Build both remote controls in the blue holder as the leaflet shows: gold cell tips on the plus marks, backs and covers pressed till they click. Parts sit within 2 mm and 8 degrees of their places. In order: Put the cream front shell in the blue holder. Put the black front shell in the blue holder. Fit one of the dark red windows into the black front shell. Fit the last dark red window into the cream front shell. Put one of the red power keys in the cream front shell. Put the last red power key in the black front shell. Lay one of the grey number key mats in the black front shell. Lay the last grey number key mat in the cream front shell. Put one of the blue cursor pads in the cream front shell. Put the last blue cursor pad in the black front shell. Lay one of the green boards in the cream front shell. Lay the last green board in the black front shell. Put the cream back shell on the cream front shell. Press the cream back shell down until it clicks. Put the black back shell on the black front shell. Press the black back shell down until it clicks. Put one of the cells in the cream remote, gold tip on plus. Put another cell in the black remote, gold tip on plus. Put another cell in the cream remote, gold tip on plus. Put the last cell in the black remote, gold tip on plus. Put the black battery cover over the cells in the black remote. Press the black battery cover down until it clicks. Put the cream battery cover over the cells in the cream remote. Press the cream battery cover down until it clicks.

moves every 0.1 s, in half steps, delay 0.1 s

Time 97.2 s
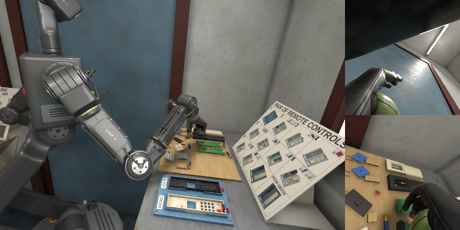C520 R529596449499600501557500582010t517529606i518565608m506544574r490540566l478539559e477588379 L408544483582451529549587508096t515512623i521394624m504394625r487393622l472396602e308587459

R496530565497480500500
R498530537500490500500
R498520515
hold
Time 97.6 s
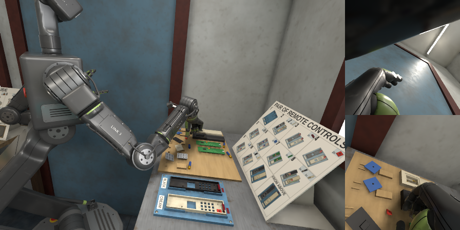C520 R529602458499600499549501587010t517529606i518565608m506544574r490540566l478539559e478588385 L408544483582451529549587508096t515512623i521394624m504394625r487393622l472396602e308587459

hold
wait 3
R500500500500498500500
hold
R502498499500500500500
